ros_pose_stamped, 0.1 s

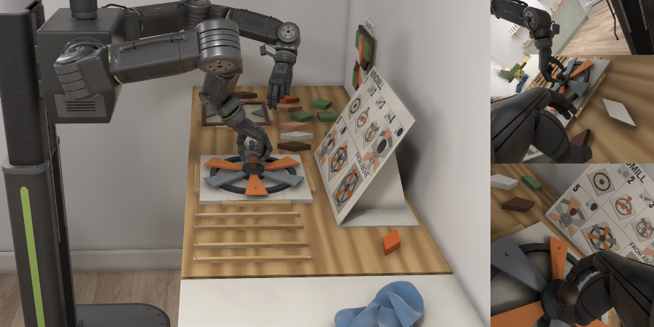R 462 -21 65, -1 -1 -100, 100 2 -1, 36, tips 12 15 104, 20 63 105, 5 63 105, -8 33 51, -18 33 46. L 546 242 123, 0 -2 -100, 33 94 -2, 49, tips 13 -9 104, 20 -70 105, 6 -70 105, -9 -34 55, -18 -33 50. Base. Camera 339 -1679 787, 6 91 -41, 100 -6 1
right_pose: {position: {x: 0.4624, y: -0.0207, z: 0.0654}, orientation: {x: -0.702, y: -0.713, z: 0.007, w: 0.003}}
right_gripper: {position: 0.0359}
right_thumb: {thumb_x: 0.0119, thumb_y: 0.0149, thumb_z: 0.1043}
right_index: {index_x: 0.0200, index_y: 0.0635, index_z: 0.1052}
right_middle: {middle_x: 0.0051, middle_y: 0.0632, middle_z: 0.1053}
right_ring: {ring_x: -0.0078, ring_y: 0.0329, ring_z: 0.0509}
right_little: {little_x: -0.0182, little_y: 0.0332, little_z: 0.0462}
left_pose: {position: {x: 0.5458, y: 0.2416, z: 0.1232}, orientation: {x: 0.168, y: 0.986, z: -0.009, w: 0.002}}
left_gripper: {position: 0.0489}
left_thumb: {thumb_x: 0.0130, thumb_y: -0.0088, thumb_z: 0.1043}
left_index: {index_x: 0.0205, index_y: -0.0704, index_z: 0.1054}
left_middle: {middle_x: 0.0058, middle_y: -0.0701, middle_z: 0.1051}
left_ring: {ring_x: -0.0085, ring_y: -0.0340, ring_z: 0.0554}
left_little: {little_x: -0.0181, little_y: -0.0329, little_z: 0.0502}
base: {forward: 0.0000, left: 0.0000, turn_left: 0.000}

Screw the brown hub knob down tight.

right_pose: {position: {x: 0.4630, y: -0.0226, z: 0.0656}, orientation: {x: -0.472, y: -0.882, z: 0.001, w: 0.000}}
right_gripper: {position: 0.0300}
right_thumb: {thumb_x: 0.0129, thumb_y: 0.0189, thumb_z: 0.1043}
right_index: {index_x: 0.0200, index_y: 0.0595, index_z: 0.1052}
right_middle: {middle_x: 0.0051, middle_y: 0.0593, middle_z: 0.1053}
right_ring: {ring_x: -0.0088, ring_y: 0.0339, ring_z: 0.0556}
right_little: {little_x: -0.0182, little_y: 0.0332, little_z: 0.0505}
left_pose: {position: {x: 0.5460, y: 0.2411, z: 0.1233}, orientation: {x: 0.168, y: 0.986, z: -0.008, w: 0.002}}
left_gripper: {position: 0.0493}
left_thumb: {thumb_x: 0.0131, thumb_y: -0.0088, thumb_z: 0.1044}
left_index: {index_x: 0.0203, index_y: -0.0707, index_z: 0.1055}
left_middle: {middle_x: 0.0058, middle_y: -0.0703, middle_z: 0.1051}
left_little: {little_x: -0.0179, little_y: -0.0329, little_z: 0.0503}
base: {forward: -0.0001, left: -0.0001, turn_left: 0.000}
